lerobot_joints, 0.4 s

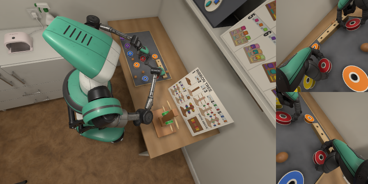R joints 62 10 -59 88 31 -74 32, 555 94 828, 0 1 -100, 87 50 1, 49, tips 15 12 125, 24 76 126, 6 77 125, -10 40 66, -22 39 60. L joints 54 80 -56 118 57 -51 35, 503 299 829, 0 0 -100, -99 17 0, 49, tips 15 -12 125, 24 -76 126, 7 -76 125, -10 -40 66, -22 -39 59. Torso joints 199. Base. Camera 92 -413 1783, 24 37 -90, 94 -30 13
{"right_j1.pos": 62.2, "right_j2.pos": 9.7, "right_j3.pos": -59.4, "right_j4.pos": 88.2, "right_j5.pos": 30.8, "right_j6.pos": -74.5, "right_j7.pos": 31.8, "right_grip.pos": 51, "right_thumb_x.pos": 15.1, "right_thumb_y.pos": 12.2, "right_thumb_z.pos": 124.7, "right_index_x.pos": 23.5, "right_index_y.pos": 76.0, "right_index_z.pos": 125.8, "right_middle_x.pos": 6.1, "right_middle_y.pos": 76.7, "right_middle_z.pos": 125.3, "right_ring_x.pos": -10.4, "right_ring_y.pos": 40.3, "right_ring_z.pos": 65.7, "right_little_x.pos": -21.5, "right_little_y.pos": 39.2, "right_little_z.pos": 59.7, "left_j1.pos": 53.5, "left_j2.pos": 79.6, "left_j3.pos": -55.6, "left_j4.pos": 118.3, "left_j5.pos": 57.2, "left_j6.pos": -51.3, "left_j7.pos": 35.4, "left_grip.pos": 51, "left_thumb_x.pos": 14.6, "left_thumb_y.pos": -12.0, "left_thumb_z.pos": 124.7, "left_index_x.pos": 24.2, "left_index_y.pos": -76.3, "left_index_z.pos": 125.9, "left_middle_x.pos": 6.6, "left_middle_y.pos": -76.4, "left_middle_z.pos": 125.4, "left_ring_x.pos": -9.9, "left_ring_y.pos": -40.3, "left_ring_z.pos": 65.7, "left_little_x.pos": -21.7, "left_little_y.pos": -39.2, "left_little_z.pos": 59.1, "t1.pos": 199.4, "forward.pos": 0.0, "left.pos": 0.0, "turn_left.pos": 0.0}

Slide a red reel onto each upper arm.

{"right_j1.pos": 61.4, "right_j2.pos": 14.2, "right_j3.pos": -55.0, "right_j4.pos": 96.5, "right_j5.pos": 34.6, "right_j6.pos": -78.6, "right_j7.pos": 33.0, "right_grip.pos": 33, "right_thumb_x.pos": 16.1, "right_thumb_y.pos": 27.7, "right_thumb_z.pos": 122.6, "right_index_x.pos": 23.6, "right_index_y.pos": 70.0, "right_index_z.pos": 124.6, "right_middle_x.pos": 6.2, "right_middle_y.pos": 68.5, "right_middle_z.pos": 123.8, "right_ring_x.pos": -10.3, "right_ring_y.pos": 40.2, "right_ring_z.pos": 61.2, "right_little_x.pos": -20.1, "right_little_y.pos": 39.2, "right_little_z.pos": 55.4, "left_j1.pos": 55.8, "left_j2.pos": 79.7, "left_j3.pos": -53.1, "left_j4.pos": 120.1, "left_j5.pos": 62.2, "left_j6.pos": -54.6, "left_j7.pos": 35.9, "left_grip.pos": 34, "left_thumb_x.pos": 15.6, "left_thumb_y.pos": -27.1, "left_thumb_z.pos": 122.6, "left_index_x.pos": 22.9, "left_index_y.pos": -70.5, "left_index_z.pos": 124.6, "left_middle_x.pos": 6.4, "left_middle_y.pos": -67.9, "left_middle_z.pos": 123.1, "left_ring_x.pos": -9.9, "left_ring_y.pos": -40.2, "left_ring_z.pos": 60.9, "left_little_x.pos": -20.2, "left_little_y.pos": -39.3, "left_little_z.pos": 54.9, "t1.pos": 199.4, "forward.pos": 0.0, "left.pos": -0.1, "turn_left.pos": 0.0}
